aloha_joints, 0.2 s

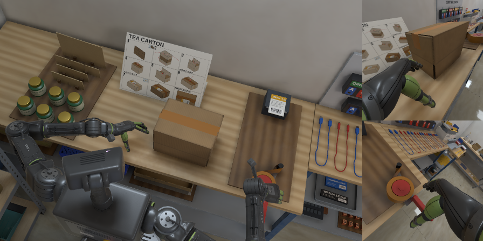R joints 93 107 -86 122 60 -85 83, 323 -547 134, 8 9 -99, 41 -91 -5, 96, tips 15 -12 123, 21 105 124, 4 106 125, -12 107 122, -28 105 102. L joints 63 54 -76 126 52 -37 61, 414 36 84, -6 -54 -84, -88 43 -22, 96, tips 15 12 123, 21 -104 125, 4 -106 125, -13 -107 122, -28 -105 102. Torso joints 364. Base. Camera -322 -288 1582, 51 10 -85, 29 -95 7
[1.092, 0.949, -1.332, 2.203, 0.901, -0.651, 1.060, 1.00, 0.015, 0.012, 0.123, 0.021, -0.104, 0.125, 0.004, -0.106, 0.125, -0.013, -0.107, 0.122, -0.028, -0.105, 0.102, 1.618, 1.874, -1.497, 2.126, 1.048, -1.480, 1.440, 1.00, 0.015, -0.012, 0.123, 0.021, 0.105, 0.124, 0.004, 0.106, 0.125, -0.012, 0.107, 0.122, -0.028, 0.105, 0.102, 0.364, 0.000, 0.000, 0.000]

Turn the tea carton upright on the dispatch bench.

[1.093, 0.949, -1.331, 2.203, 0.901, -0.651, 1.061, 1.00, 0.015, 0.012, 0.123, 0.021, -0.106, 0.124, 0.004, -0.106, 0.125, -0.013, -0.107, 0.122, -0.028, -0.105, 0.102, 1.627, 1.937, -1.518, 2.149, 1.128, -1.270, 1.260, 1.00, 0.015, -0.011, 0.123, 0.021, 0.105, 0.124, 0.004, 0.106, 0.125, -0.012, 0.107, 0.122, -0.028, 0.105, 0.102, 0.364, 0.000, 0.000, 0.000]
